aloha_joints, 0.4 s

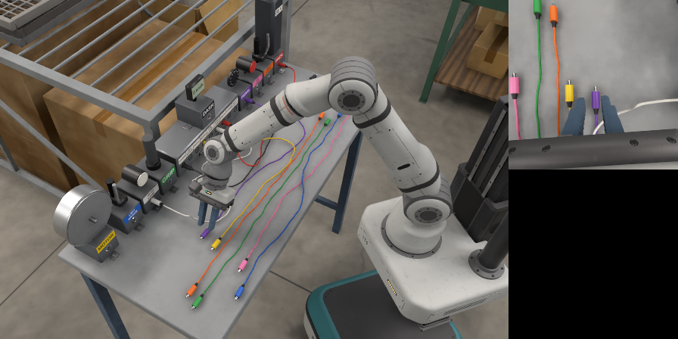R joints 27 31 104 36 42 -96, 598 -174 889, 31 28 -91, 68 -73 0, 22. Torso joints 431. Base. Camera 711 588 1956, -21 -63 -75, -95 31 0
[0.468, 0.534, 1.819, 0.628, 0.729, -1.677, 0.20, 0.431, 0.000, 0.000, 0.000]

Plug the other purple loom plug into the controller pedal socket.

[0.465, 0.555, 1.820, 0.643, 0.700, -1.669, 0.20, 0.431, 0.000, 0.000, 0.001]
